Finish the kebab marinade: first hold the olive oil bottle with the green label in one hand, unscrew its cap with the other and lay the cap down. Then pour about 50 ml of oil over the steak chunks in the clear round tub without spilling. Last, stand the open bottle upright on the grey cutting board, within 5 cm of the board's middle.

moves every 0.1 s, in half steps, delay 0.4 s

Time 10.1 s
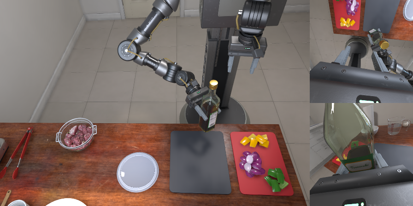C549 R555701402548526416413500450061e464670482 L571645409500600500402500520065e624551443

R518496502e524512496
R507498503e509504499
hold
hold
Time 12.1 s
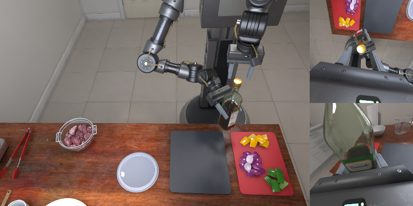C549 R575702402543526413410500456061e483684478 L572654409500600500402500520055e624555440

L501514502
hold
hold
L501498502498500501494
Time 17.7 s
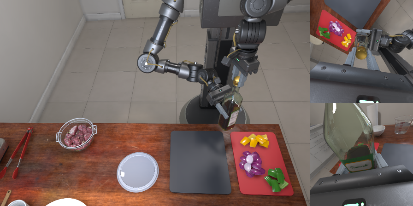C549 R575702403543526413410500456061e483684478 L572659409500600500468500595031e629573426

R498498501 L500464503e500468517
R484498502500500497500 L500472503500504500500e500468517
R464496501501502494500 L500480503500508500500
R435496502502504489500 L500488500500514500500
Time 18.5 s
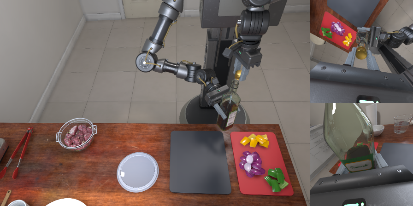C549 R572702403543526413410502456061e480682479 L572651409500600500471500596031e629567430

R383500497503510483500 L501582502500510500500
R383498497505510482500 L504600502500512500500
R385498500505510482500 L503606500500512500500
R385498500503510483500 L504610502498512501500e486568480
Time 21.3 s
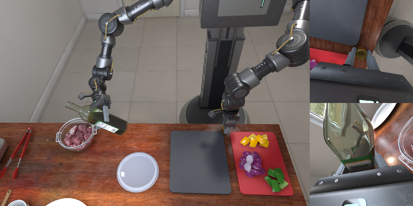C549 R431704399521519404429570498061e442646505 L572740410500600500506500600031e621636425

hold
hold
hold
hold
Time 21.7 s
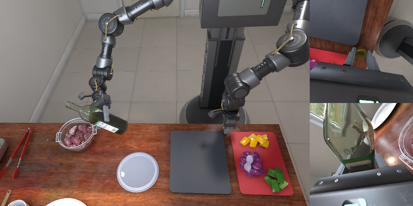C549 R432704399521518404429571498061e442646505 L572739410500600500506500600031e621636425

hold
hold
hold
hold
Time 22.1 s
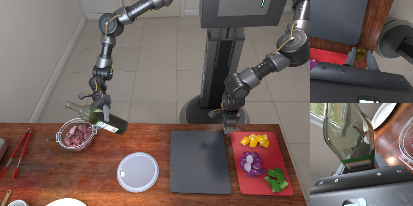C549 R432704399521518404429571498061e442646505 L573739410500600500506500600034e621636425

hold
R506498501500500493500 L501482502
R513502501501500487500 L501464502500500500504
R520508501501500477500 L503438500
R524510503500500473500 L506420501500500500506
R528514502500500466500e514528492 L520406503
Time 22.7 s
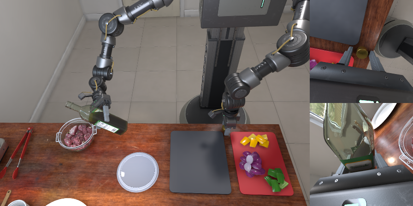C549 R432704399521518404429571498061e442646505 L573739410500600500506500600050e621636425

R531514503501500463500 L537400508
R527512500501500463500 L556404510
R523512501501500463500 L568408513e576428473
R520512501499500464500 L572410515e574416477
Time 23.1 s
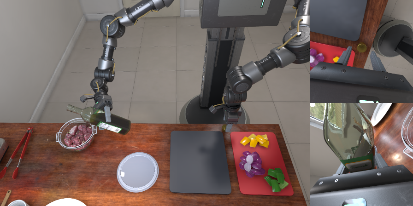C549 R435706399524515404442581499061e444651505 L573726410500600500506500600056e626625421

R516508501499500464500 L569412515500500500503e567410487
R511504502500500468500e518532505 L561422513e561424493
R508502501500500473500e512526511 L555434512e557442497
R506498501500502476500 L543450509
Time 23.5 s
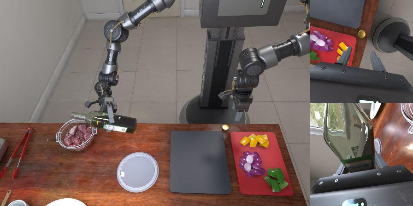C549 R440709399527510404462592499061e447656504 L582710411500600499506501600056e637615416

R504494499501502477500 L529466506
R503496500500500483500e509514509 L515484504503500500500
R502496499501500487500
R501496502500500493500
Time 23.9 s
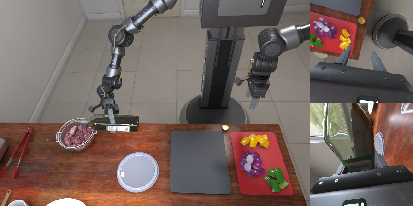C549 R442712399528504404484599499061e451663505 L594694414500600499506501600059e650600415

hold
hold
hold
hold
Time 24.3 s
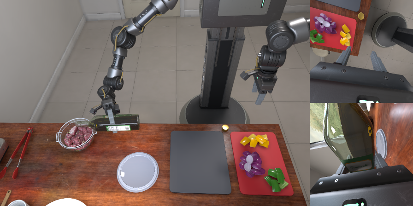C549 R443712399528501404497600500061e452665506 L598689415500600500506500600059e654597415

hold
hold
hold
hold
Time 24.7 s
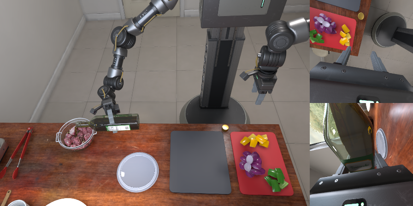C549 R443711399528501404498600500061e452665506 L598689415500600500506500600059e654597415

hold
hold
hold
hold
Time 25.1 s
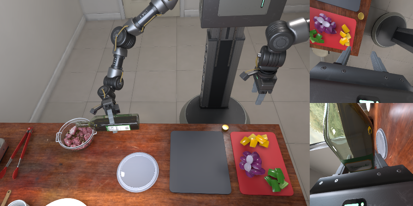C549 R443711399528501404498600500061e452665506 L598689415500600500506500600059e654597415

hold
hold
hold
hold
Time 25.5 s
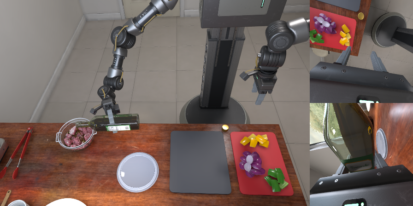C549 R443711399528501404498600500061e452665506 L598689415500600500506500600059e654597415

hold
hold
hold
hold
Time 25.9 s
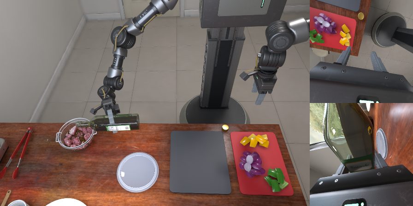C549 R443711399528501404497600500061e452665506 L598689415500600500506500600059e654597415

hold
hold
hold
hold
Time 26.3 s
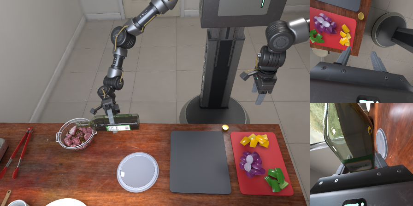C549 R443711399528501404498600500061e452665506 L598689415500600500506500600059e654597415

hold
hold
R501496502499500506500
R500498500499500513500
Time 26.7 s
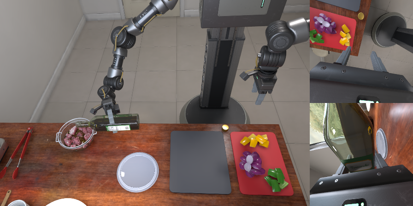C549 R443711399528501404498600500061e452665506 L598689415500600500506500600059e654597415

R498496501499500520500e491492509
R498496501500500527500
R494490502500500534500
R490486502500498539500
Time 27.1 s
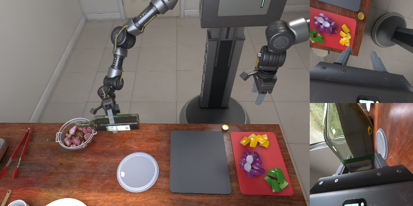C549 R443711399528501404496600500061e452665506 L598689415500600500506500600059e654597415

R481480501500500539500
R483478500499500537500
R489476498499500537500
R504476495499498537500
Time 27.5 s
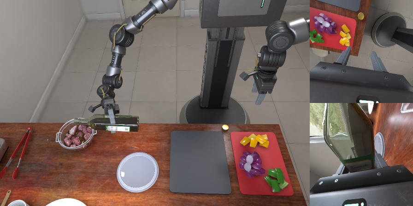C549 R441711399527506404474597499061e449661508 L598689415500600500506500600059e654597415

R540480484498496536500
R576484473496492532500
R602486465494492529500
R607488464495492528500
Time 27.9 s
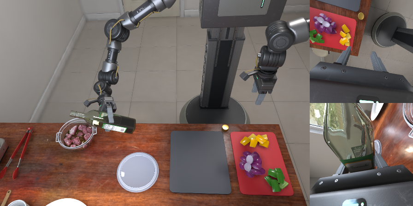C549 R438708399525512404452588499061e446655508 L598689415500600500506500600059e654597415

R611490463497490527500e504502475
R608488463495490528500e507506468
R610488465494490526500e510512466
R610488465495492528500
